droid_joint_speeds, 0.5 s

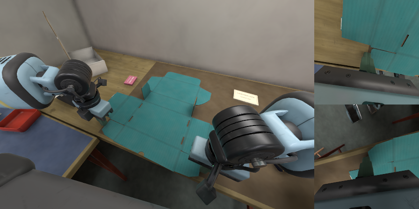R joints 121 31 -88 136 -90 93 -62, 330 -98 20, 0 -2 -100, 22 97 -2, 0. L joints 124 64 -93 128 -91 89 -127, 413 275 12, 0 1 -100, -20 -98 -1, 0. Torso joints 315. Base. Head 13 48. Camera 219 17 394, 65 15 -75, 22 -98 0

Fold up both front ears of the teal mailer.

[0.14, -0.21, 0.18, -0.18, 0.23, 0.07, 0.04, 1.00, 0.00, -0.01, 0.00, -0.01, 0.00, 0.00, 0.00, 1.00, 0.000, 0.000, 0.000, 0.000, 0.00, 0.00]
